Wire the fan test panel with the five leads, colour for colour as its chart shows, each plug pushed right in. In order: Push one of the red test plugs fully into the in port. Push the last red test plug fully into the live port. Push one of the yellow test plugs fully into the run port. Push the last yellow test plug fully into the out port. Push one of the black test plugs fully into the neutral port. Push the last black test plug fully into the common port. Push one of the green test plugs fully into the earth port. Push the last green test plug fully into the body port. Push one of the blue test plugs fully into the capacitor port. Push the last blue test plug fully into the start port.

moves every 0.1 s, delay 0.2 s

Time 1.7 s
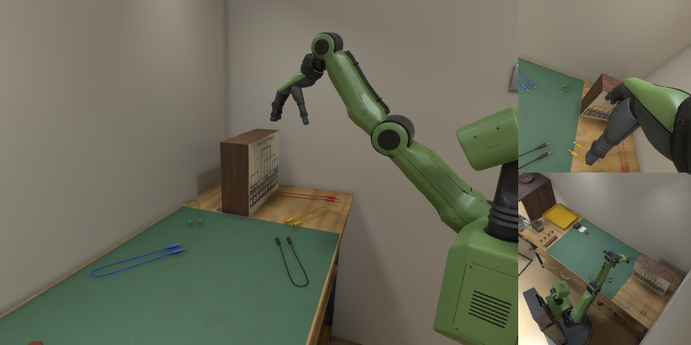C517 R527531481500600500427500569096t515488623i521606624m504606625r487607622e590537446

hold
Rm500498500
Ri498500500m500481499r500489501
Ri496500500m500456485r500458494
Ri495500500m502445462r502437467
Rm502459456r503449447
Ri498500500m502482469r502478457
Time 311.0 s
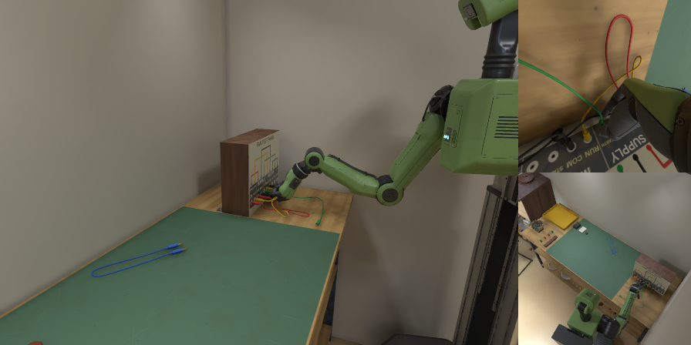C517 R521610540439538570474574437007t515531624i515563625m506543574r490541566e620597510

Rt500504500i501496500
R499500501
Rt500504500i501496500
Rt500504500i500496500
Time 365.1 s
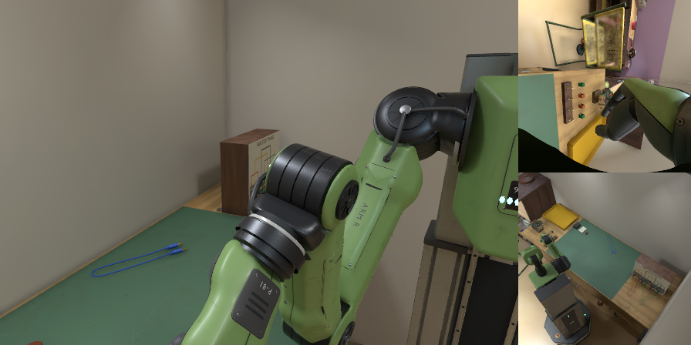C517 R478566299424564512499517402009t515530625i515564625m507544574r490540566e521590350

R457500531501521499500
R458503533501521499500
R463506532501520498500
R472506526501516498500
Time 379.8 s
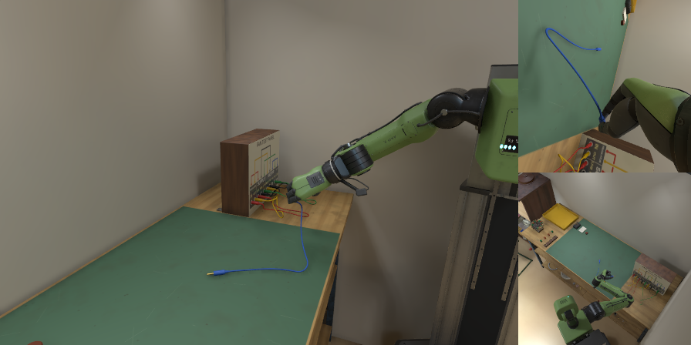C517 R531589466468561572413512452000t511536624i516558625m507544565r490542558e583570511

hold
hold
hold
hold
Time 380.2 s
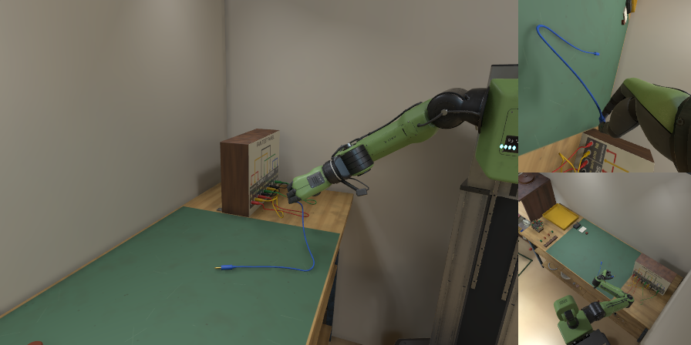C517 R531589466469561572413512452000t511536624i516558625m507544565r490542558e584570512

hold
R501502494500497499500
R503504489500494497500
R505506483500490496500
R506507478500488495500
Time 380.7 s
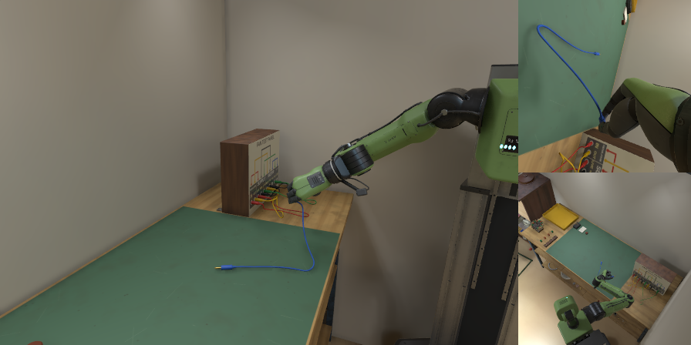C517 R531589465468562572414513451000t511536624i516558625m507544565r490542558e584571512

R506508473500486495500
R507508469500483495500
R509507461500479496500
R512506453500476496500
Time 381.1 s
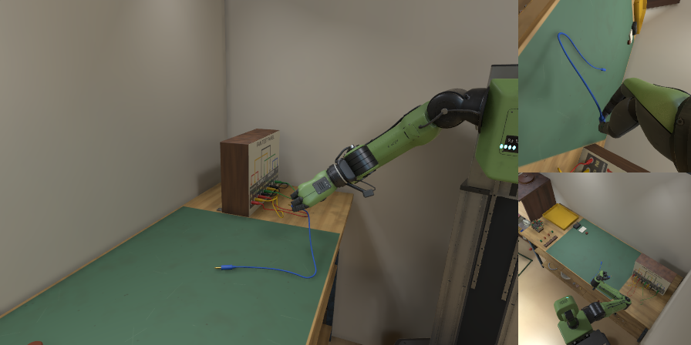C517 R533592457461564566424518438000t511536624i516558625m507544565r490542558e588578507

R512504451500475498500
R511502457500478500500t501507498i501492498
R508501471500485501500t501509498i501491497
R505500484499492500500t501506499i501494498
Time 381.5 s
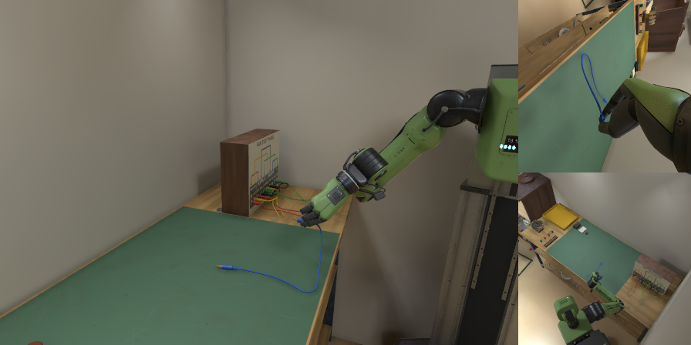C517 R536595439445566552448522417000t511536624i516558625m507544565r490542558e594590494

R503500490499496500500
R503500488499494500500
R508498474500487502500t502507498m500500501
R512495460500481504500
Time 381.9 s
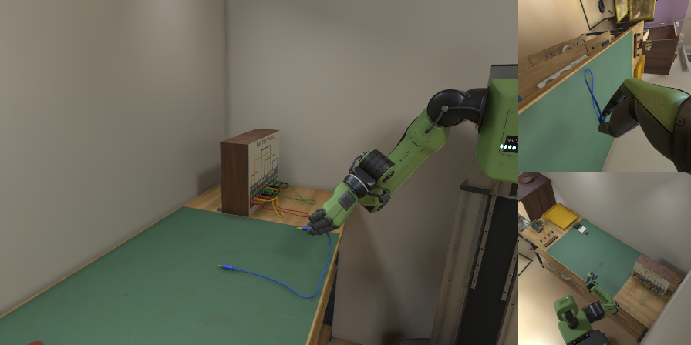C517 R538595429437566542462521410000t511536624i516557625m507544565r490542558e599595487

R515493451499478505500
R516492451499479506500t502508498i501493498
R514492459499482506500t502509497i501492497m500501499
R512492468499486506500t502510497i501490497m500501498r500500499
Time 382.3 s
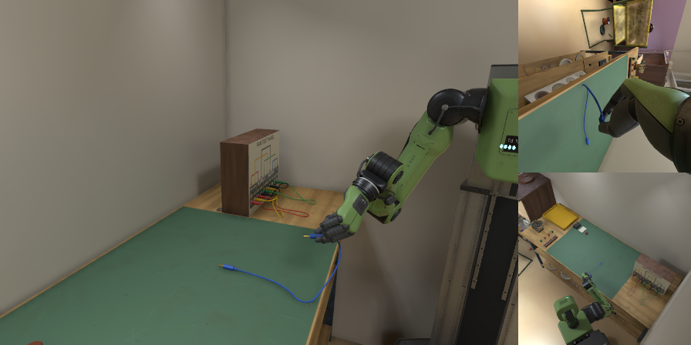C517 R542593412425562524485519403000t511536624i516557625m507544566r490542558e608602471

R510492474498489506500t502511496i502489496
R509492476498490505500t502507498i501493498m500500498
R507493480499492504500t502506498i501495498m499500500
R506494485499494503500m500500501r500500501
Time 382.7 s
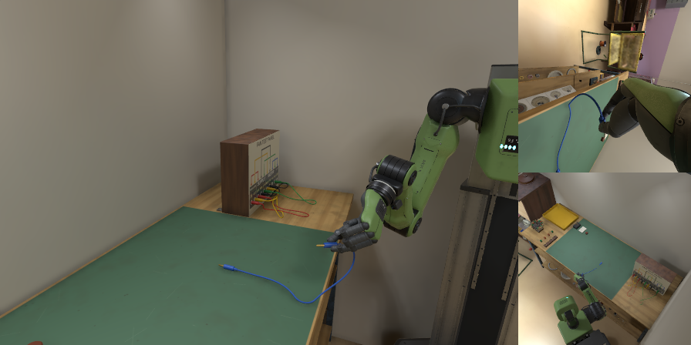C517 R546589400418556509501517401000t511536624i516557625m507545564r490542557e614604463

R504497492499497502500
Rm500499502
R500500500
hold
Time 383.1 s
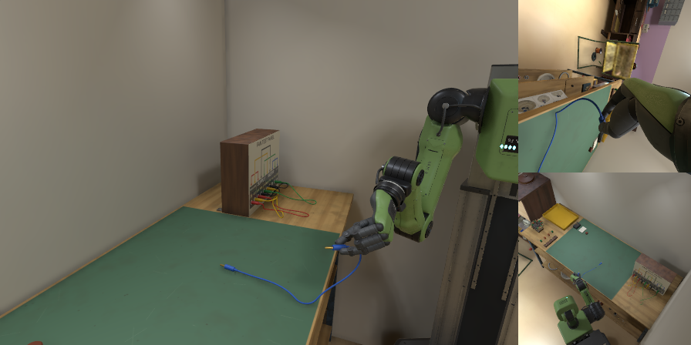C517 R548587393415552501508516402000t511536624i516557625m507545565r490542558e618604457

hold
hold
hold
hold
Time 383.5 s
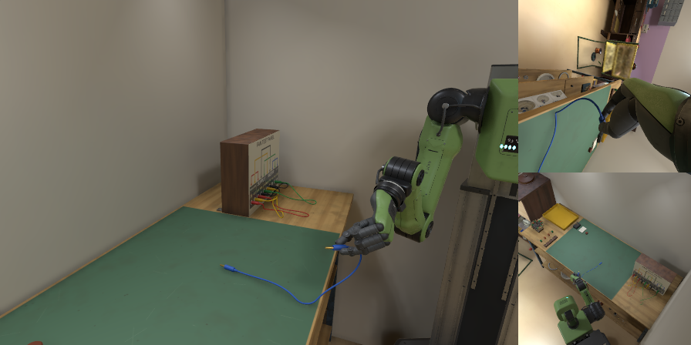C517 R548587393415552501508516402000t511536624i516558625m506544566r490542558e618604457

hold
hold
hold
hold
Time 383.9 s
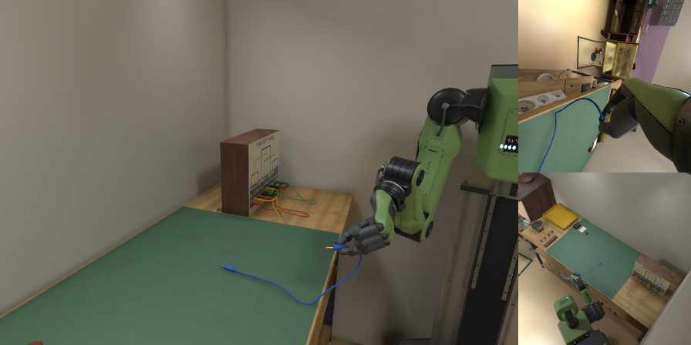C517 R548587393415552501508516402000t511536624i516558625m506544566r490542558e618604457

hold
hold
hold
hold
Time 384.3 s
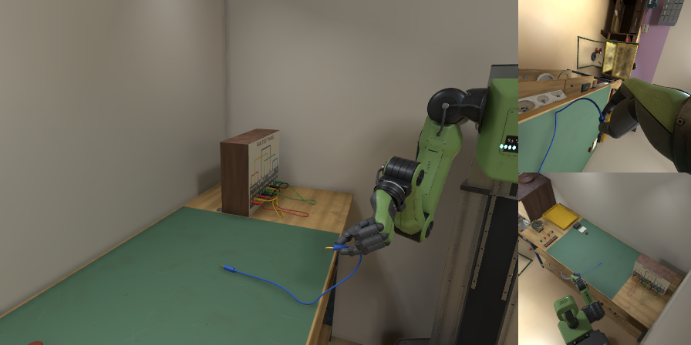C517 R548587393415552501508516402000t511536624i516558625m506544566r490542558e618604457

hold
hold
hold
hold
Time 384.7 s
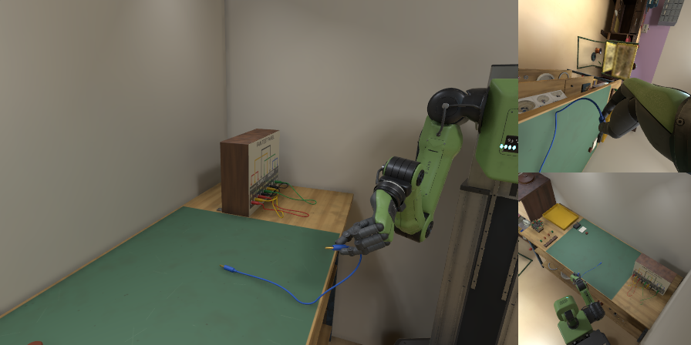C517 R548587393415552501508516402000t511536624i516558625m506544566r490542558e618604457

hold
B500500497
B500500490
B500500480
B500500470
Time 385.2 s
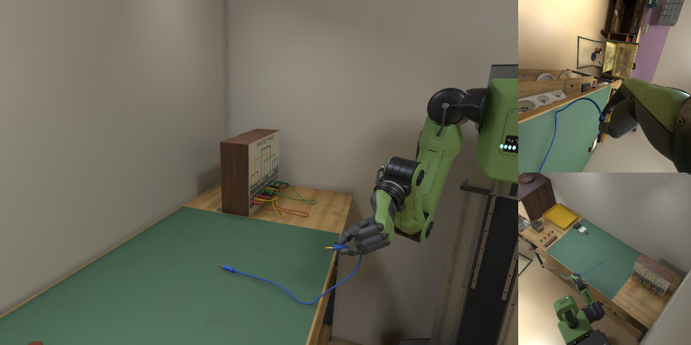C517 R548587393415552501508516402000t511536624i516558625m506544566r490542558e618604457

R500500501 B500500462
B500500455
B500500448
B500500441
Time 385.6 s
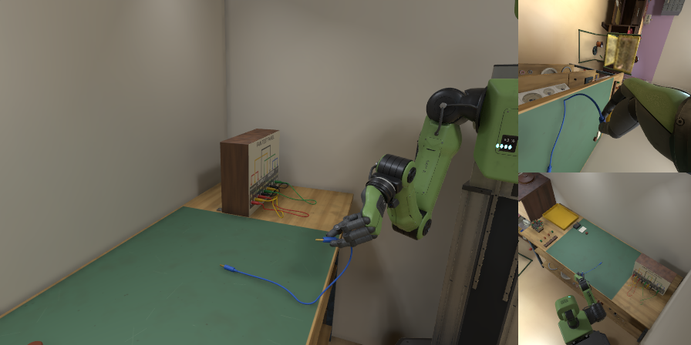C517 R544587404415552508501516401000t511536624i516558625m506544566r490542558e619604462

R500500501 B500500435
B500500429
B500500424
B500500419
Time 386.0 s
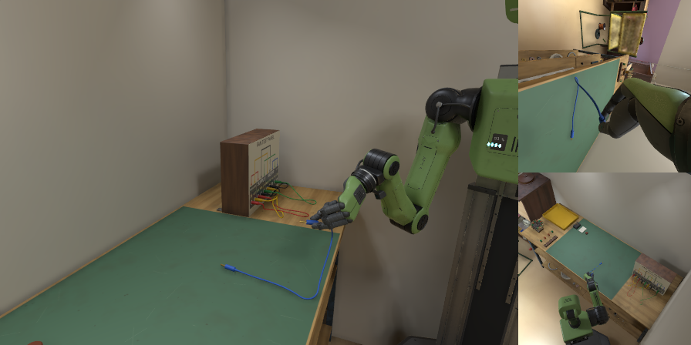C517 R539587426417552522485516402000t511536624i516558625m506544566r490542558e621604472

B500500416
B500500414
B500500413
B500500412
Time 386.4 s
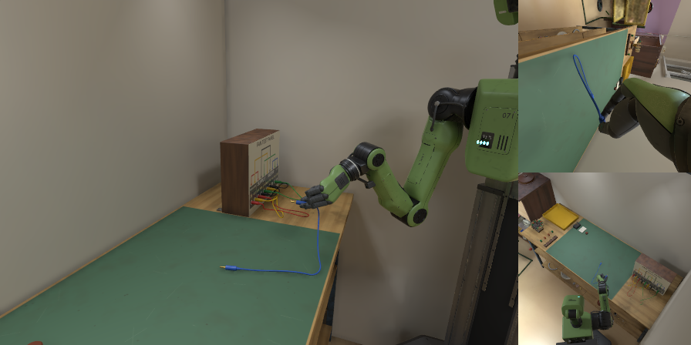C517 R537587459424552540463516408000t511536624i516558625m506544566r490542558e628604484

B500500412
B500500414
B500500416
B500500418
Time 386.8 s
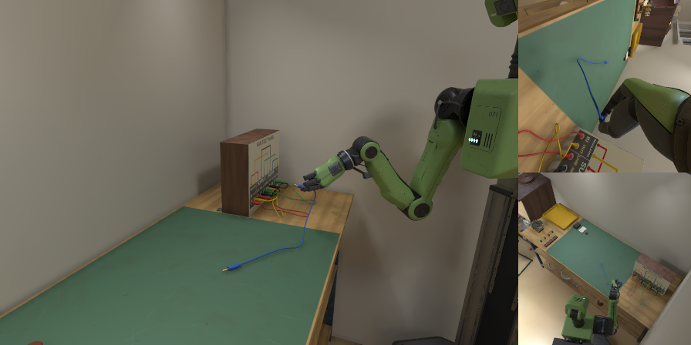C517 R544587493437552557441516420000t511536624i516558625m506544566r490542558e638604496

B500500422
B500500427
B500500433
B500500439
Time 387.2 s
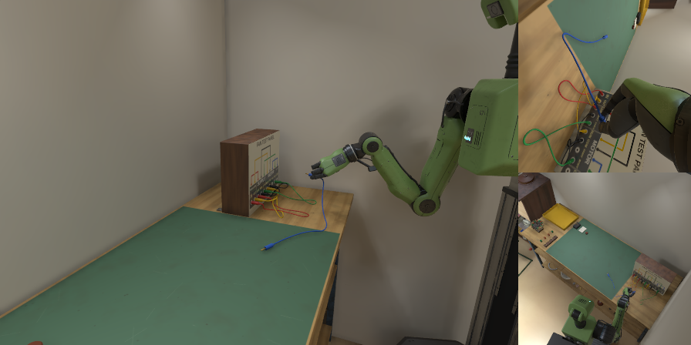C517 R558587524452552570425516436000t511536624i516558625m506544566r490542558e650604504

B500500446
B500500453
B500500460
B500500469
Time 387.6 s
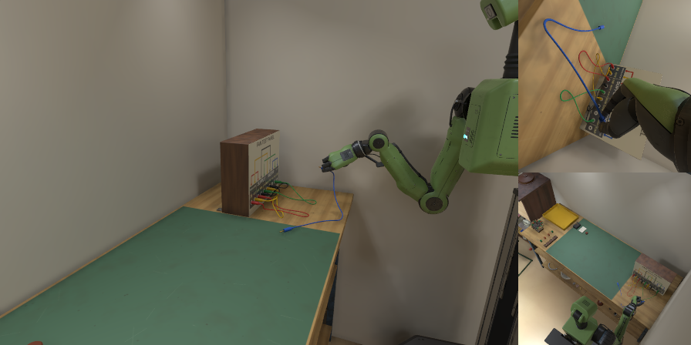C517 R573587544465552578414516451000t511536624i516558625m506544566r490542558e661604508

B500500478
R499499499 B500500486
hold
hold
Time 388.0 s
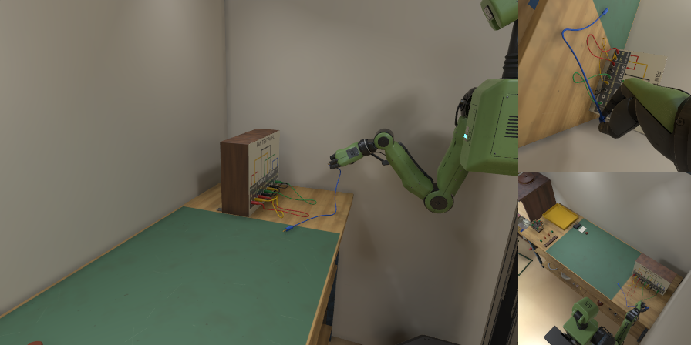C517 R583587554472552581410516459000t511536624i516558625m506544566r490542558e666604509

hold
B500500500
hold
hold
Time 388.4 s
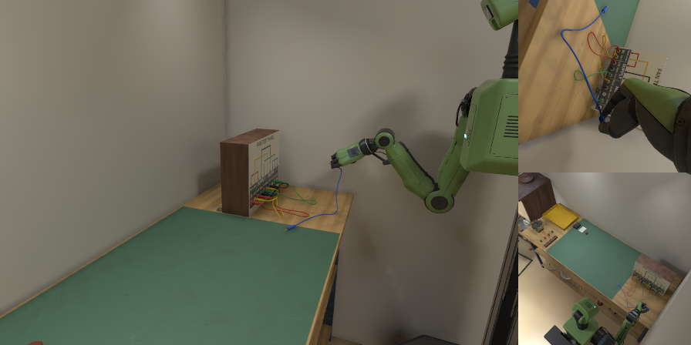C517 R584587554473552581410516460000t511536624i516558625m506544566r490542558e667604509

hold
hold
hold
R496502502502499498500
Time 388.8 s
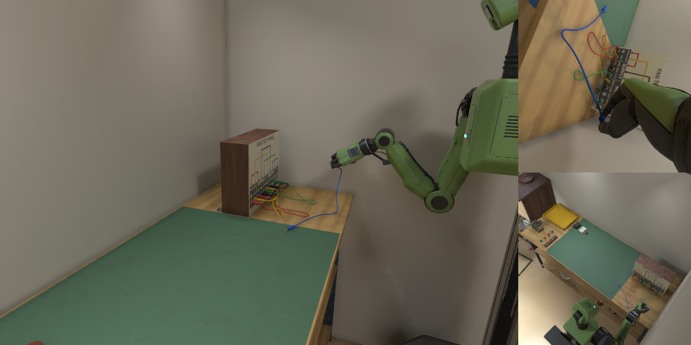C517 R584587554473552581410516460000t511536624i516558625m506544566r490542558e667604509

R492504504503497496500
R489505505504496495500
R489505506505496495500
R490505506505496496500
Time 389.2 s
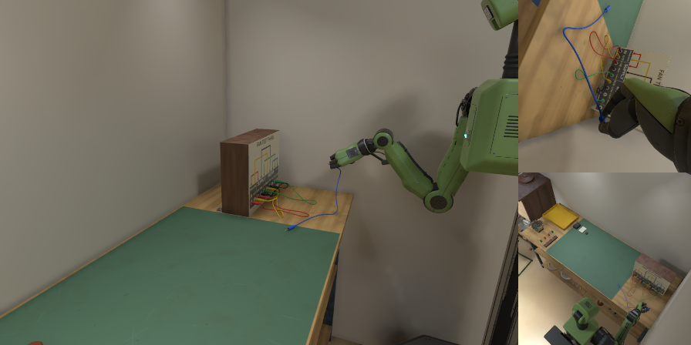C517 R582587555473551582411519459000t511536624i516558625m506544566r490542558e665604510

R490504506504496496500
R490504505504496495500
R490505505504496495500
R490505505504496495500
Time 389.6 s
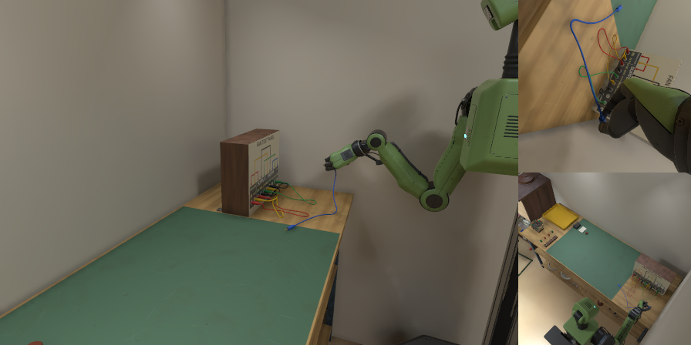C517 R578589558472547583415528455000t511536624i516558625m506544566r490542558e662603511

R490504505504495496500
R490504505505495495500
R489505505505495495500
R489505505504495495500
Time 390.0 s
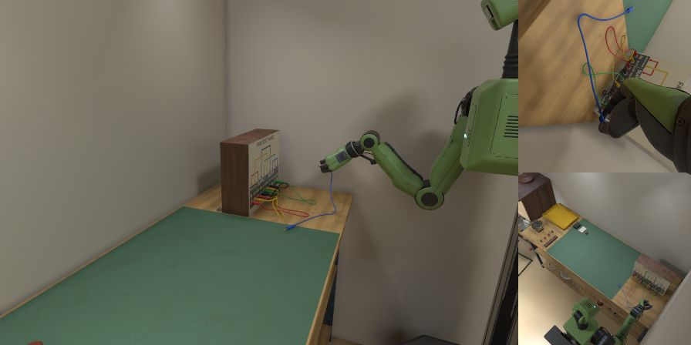C517 R573591561470544585421537452000t511536624i516558625m506544566r490542558e658602512

R489505505504495495500
R490504505504495495500
R490505505504495495500
R490505504504495495500
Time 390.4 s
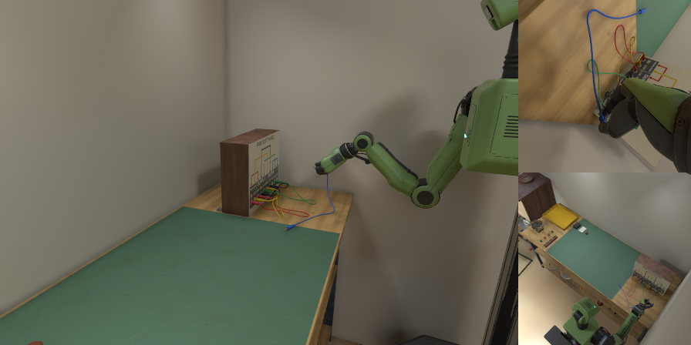C517 R569593563467541585427546450000t511536624i516558625m506544566r490542558e654600513

R490504504504495496500
R493503503503497497500
R495502503502497498500
R492503504503496496500
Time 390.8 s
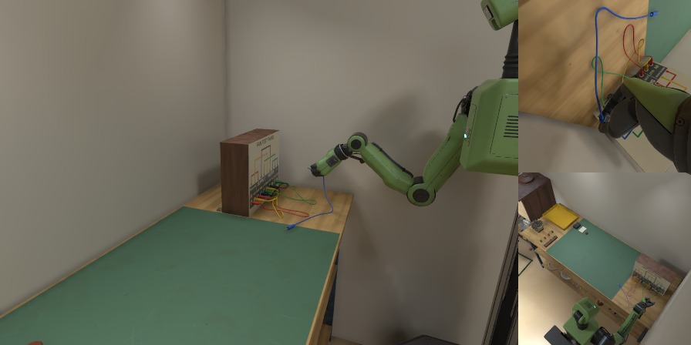C517 R565595565465539585433553448000t511536624i516558625m506544566r490542558e652599513

R487506507506493493500
R479511511509488488500
R473514514511485485500
R475512513510486487500
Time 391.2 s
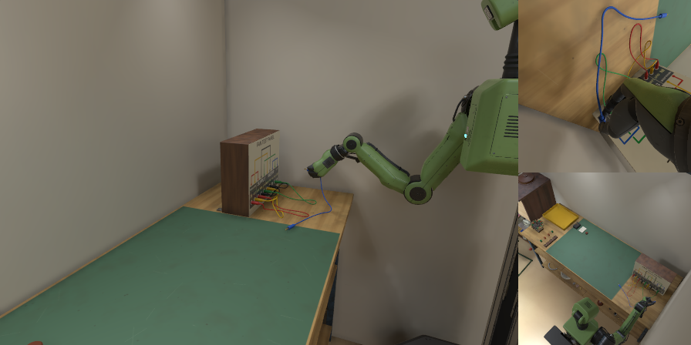C517 R562596567462537585440560447000t511536624i516558625m506544566r490542558e649598515

R481509510508488490500t503508498i501493498
R484508508507489491500t503509498i501492498m500501499
R484510508506490491500t502506499i501494499
R481515509504492493500
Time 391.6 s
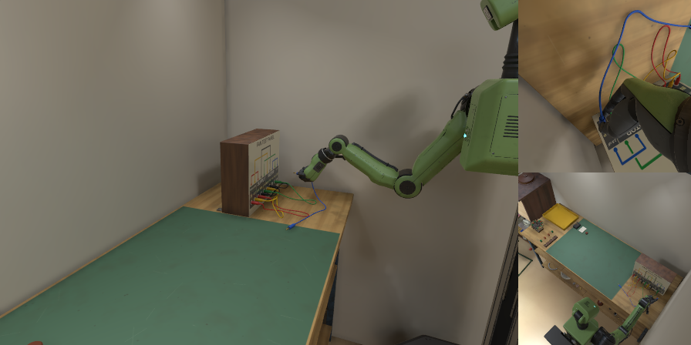C517 R552601572452533581463576447000t511536624i516558625m506544566r490542558e641593518

R479519509503495496500
R483517507501497498500t501507498m500499501
R489512504t501508497i501492497m500499500
R494506501t501510497i501491497m500500499r500500499
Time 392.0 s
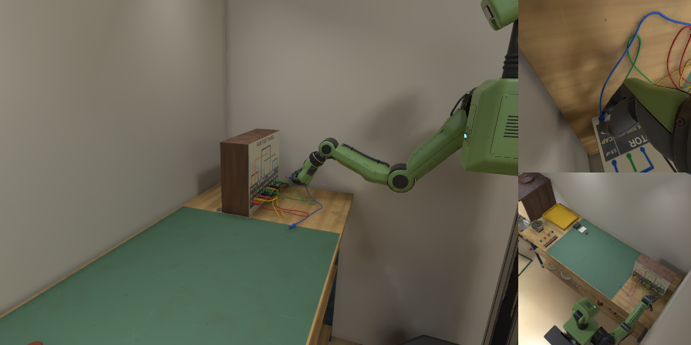C517 R544607576446533578477583449000t512536624i517558626m506545565r490542558e635588520

Rt504507498i501494498
Ri500494498r499500500
Rm500500501r500500501
hold
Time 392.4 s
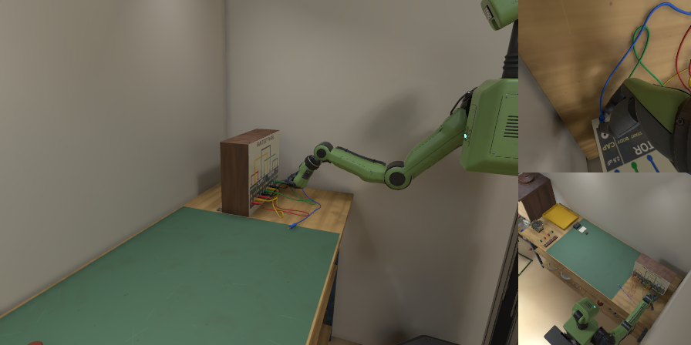C517 R541610577446533577478583449000t512536624i517557626m507544565r490542557e633587521

hold
R496500501501498499500
R492500503502496498500
R490500503503496498500
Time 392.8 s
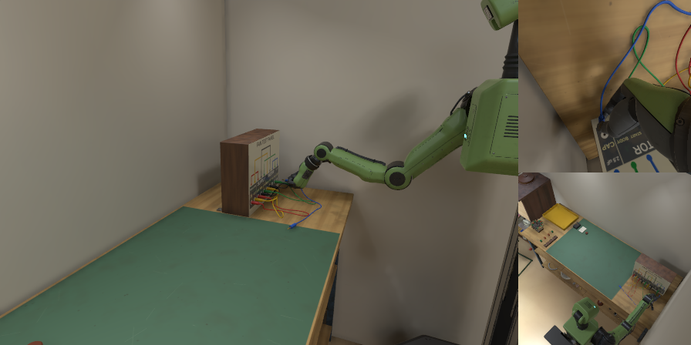C517 R541610577446533577478583449000t514536624i516558626m507544565r490542558e633587521

R492501503502497499500
R495501501501498499500
hold
R499499500
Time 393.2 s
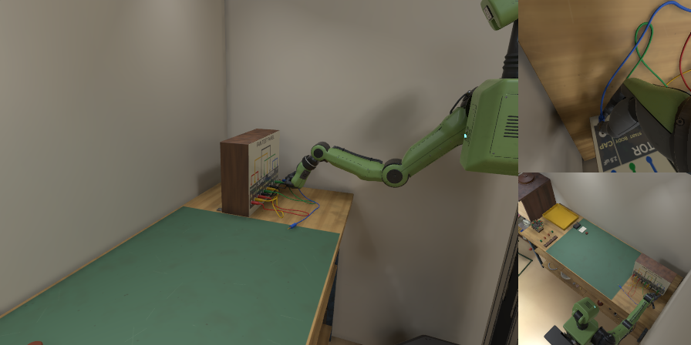C517 R537611578443532575482585451000t514536624i516558626m507544566r490542558e630584522

hold
hold
R498500501501499501500
R496500502
R495501502
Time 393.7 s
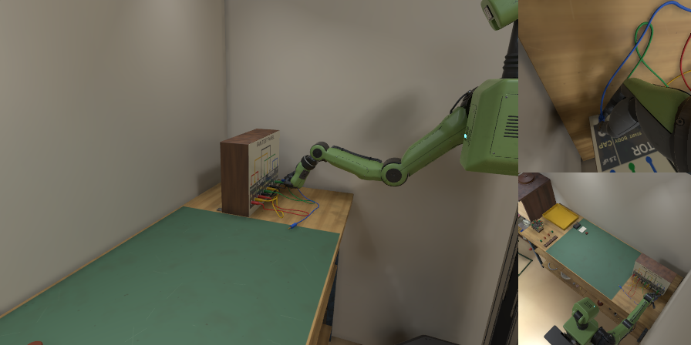C517 R537610578442532575483585451000t514536624i516558626m507544566r490542558e630584522

R495500502t501509498i501492498
R496500502t502510497i502491497m500500499
R496499502t502511497i502489497r500500499
Rt502512496i502488496m500500498r500500498
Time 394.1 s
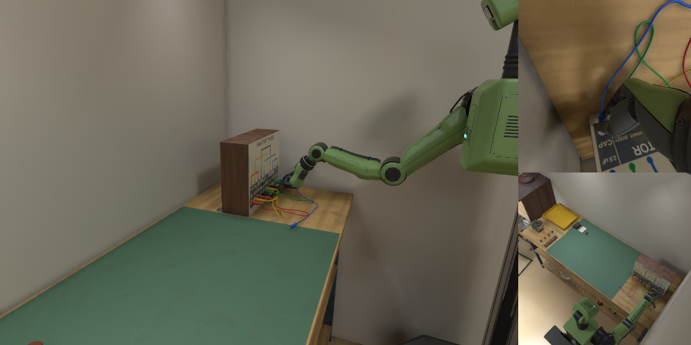C517 R535611579441531575483586451000t514536624i516558626m507544565r490542558e629583523

Rt502513496i502487495
Rt502514496i502486495
Rm500500499r499501499
Rt502517494i502484494
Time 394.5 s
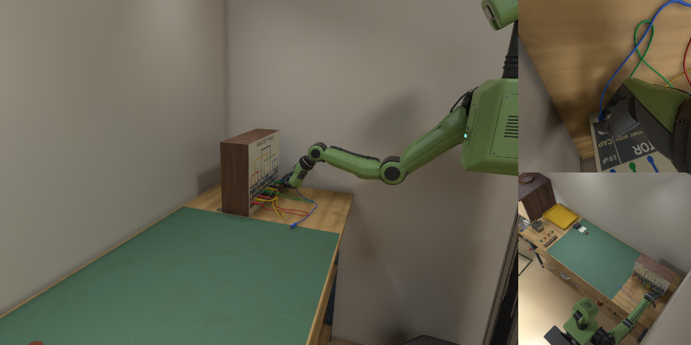C517 R535611579441531575483586451000t515536624i517557626m507545564r490542556e628582523

R498498501499501500500t503524490i504476489
R498498501498502500500t503525490i504475489
R498497501499502502500
R498498501499502503500t503525490
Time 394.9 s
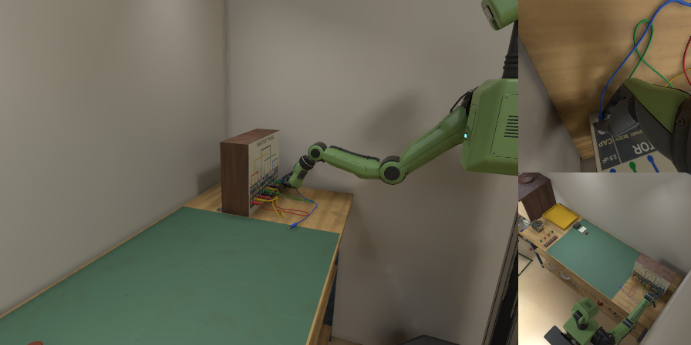C517 R535611579442532575483585451000t515537624i516557626m507545563r489543556e628582523

hold
hold
hold
R497498501
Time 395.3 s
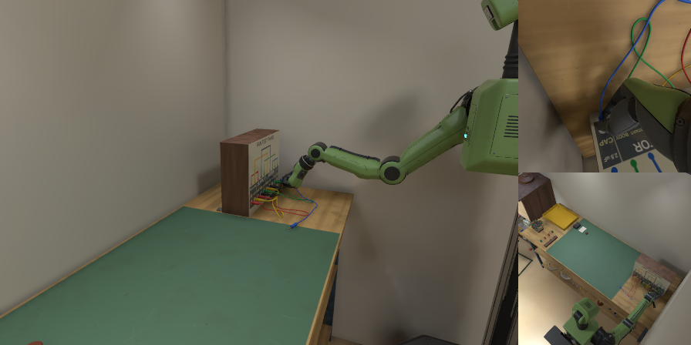C517 R535610579443531576480584450000t514538624i516557626m507545563r489543556e628582523

R496498502500501501500
R494497502
R493497502
R492497503
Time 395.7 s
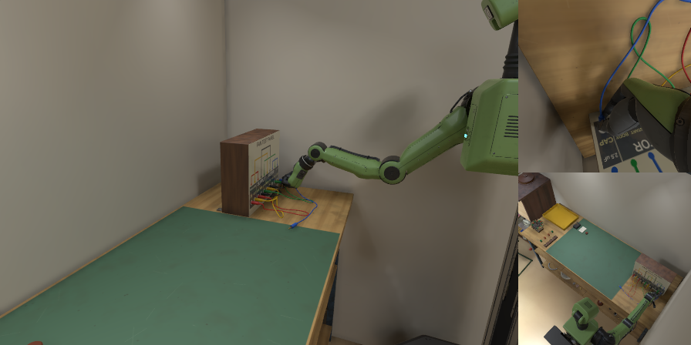C517 R534610579443531576479584450000t514538624i516557626m507545563r489543556e628582523

R493498503
R494497502
hold
hold
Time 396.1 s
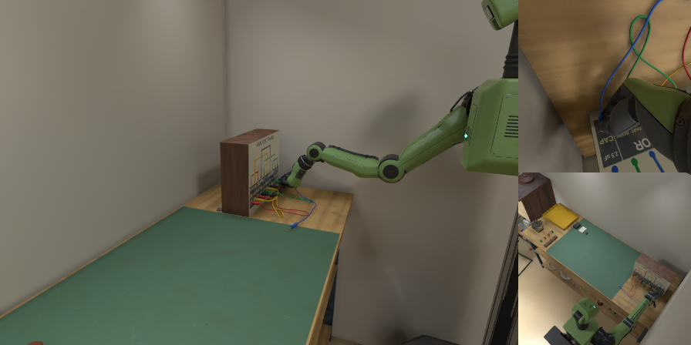C517 R533610580443531576480584450000t514537624i516557626m507545563r489543556e627581523

hold
hold
R496498502
R498499502t504520492i504480491m500500502r501499502
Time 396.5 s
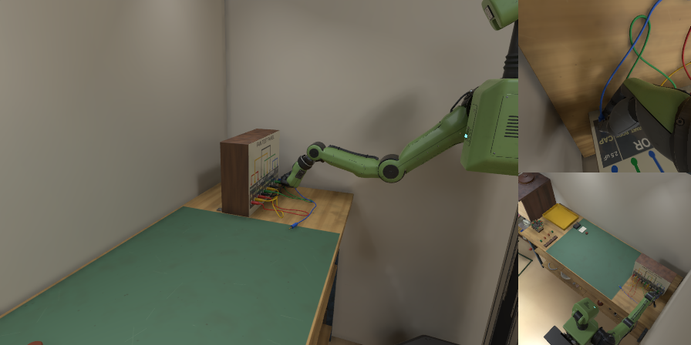C517 R533610580443531576480584450000t514537624i516557626m507545563r489543556e627581523

R499499502t502507497i501492497m500497504r501498506
R500499501t501496499i499503499m500499507
R504499500t501494500i498505500m500500510r500497507
R508499498t502495500i499506500m499501510r500499505
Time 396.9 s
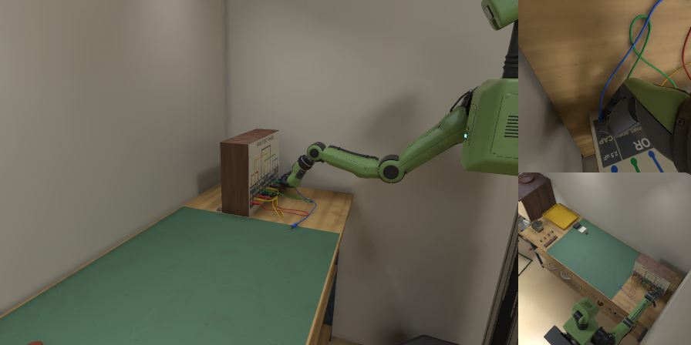C517 R533610580443531576479584450000t514536624i516557626m507543565r490542559e627581523

R509500497m499501508
R509501497t500499500r500500502
Rm500502504r500500501
hold
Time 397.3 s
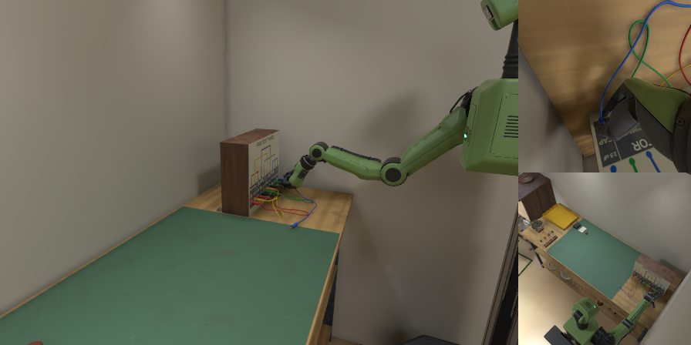C517 R536610578443530576479584451008t515531624i515565626m506543575r490540565e629584522

Ri500498500m500500499
R500500500
hold
Rm500500498
R501500501m500500499
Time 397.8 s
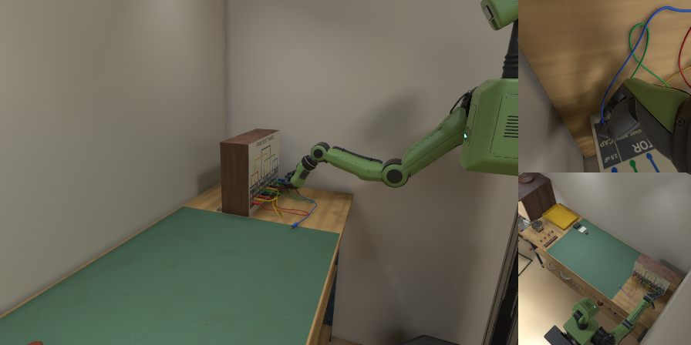C517 R537610578443531576479584451007t515531624i515563626m506544576r490540566e630585522

hold
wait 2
R499500500t500504500i500495500
hold
Rt500504500i501494500
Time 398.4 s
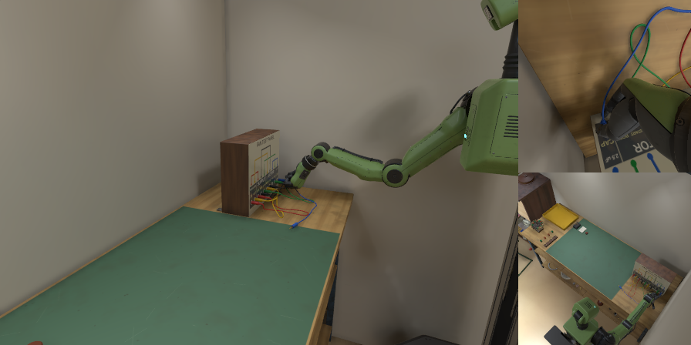C517 R537610579443531577479584451007t515531624i515562626m506544575r490540566e631585522

R499500499t500504500i501494500
Rt500504500i501494500
Rt500504500i501494499
R500499500t500501500i500496499
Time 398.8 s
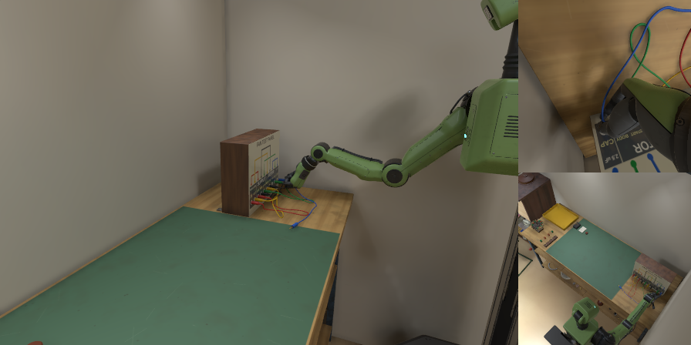C517 R537610578443531576479584451000t515536624i516555626m506544574r490540566e630585522

Rt500507498i501491497m500500499r500500499
Rt501512496i502486495m500500497r500500497
Rt501514495i503484494
Rm500500497r500500497
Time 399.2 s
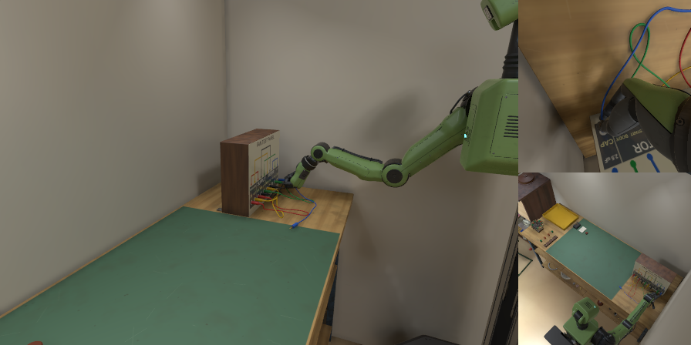C517 R537610578443531576479584450000t515537624i516553626m506544573r490540565e630585522

R499499500m500500497r500500497
Rm500500497r500500497
Rm500500497r500500497
hold
Rm500500497r500501497
